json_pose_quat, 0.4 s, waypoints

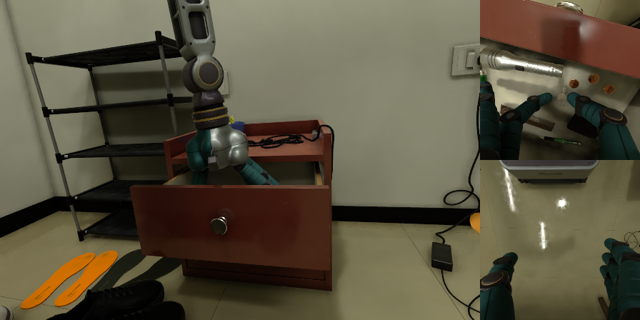R 650 56 410, 0 0 -100, 0 100 0, 202, tips 0 -119 232, 37 116 235, 0 116 235, -37 116 235. L 162 726 33, 8 7 -99, -97 -24 -9, 35, tips 0 32 231, 37 -157 213, 0 -31 235, -37 -157 213. Camera 358 139 313, -26 94 -22, 97 25 -8
{"right": {"position": [0.650, 0.056, 0.410], "rotation": [0.001, 0.000, -1.000, 0.001], "gripper": 0.202, "thumb": [0.000, -0.119, 0.232], "index": [0.037, 0.116, 0.235], "middle": [0.000, 0.116, 0.235], "ring": [-0.037, 0.116, 0.235]}, "left": {"position": [0.162, 0.726, 0.033], "rotation": [0.053, -0.786, 0.616, -0.008], "gripper": 0.035, "thumb": [0.000, 0.032, 0.231], "index": [0.037, -0.157, 0.213], "middle": [0.000, -0.031, 0.235], "ring": [-0.037, -0.157, 0.213]}}

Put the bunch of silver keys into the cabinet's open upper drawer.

{"left": {"position": [0.162, 0.725, 0.042], "gripper": 0.040, "thumb": [0.000, 0.036, 0.232], "index": [0.037, -0.164, 0.206], "middle": [0.000, -0.033, 0.235], "ring": [-0.037, -0.164, 0.206]}}
